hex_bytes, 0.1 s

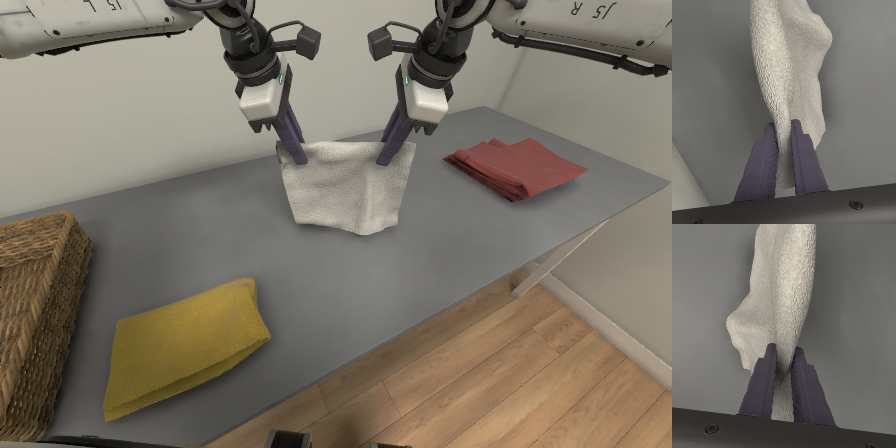R 96 250 439, -20 93 31, 3 -31 95, 16. L -71 251 442, 22 93 29, -3 30 -95, 15. Base. Head 6 46. Camera 1234, 0 72 70, 100 0 0

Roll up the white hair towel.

7F077E84583A7FF80AE747ED8808437CA80B7F5ED1800800800800800
